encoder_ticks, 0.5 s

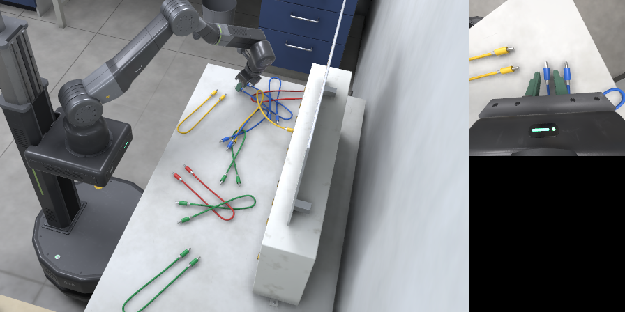R joints -45 63 50 22 75 -116, 499 461 827, -34 16 -93, 44 90 -1, 26. Torso joints 430. Base. Camera 805 -1040 2190, -13 64 -76, 96 27 6
1540,2770,2617,2294,2906,724,26,430,0,0,2048

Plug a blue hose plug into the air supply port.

1539,2777,2622,2296,2892,719,26,430,0,0,2048
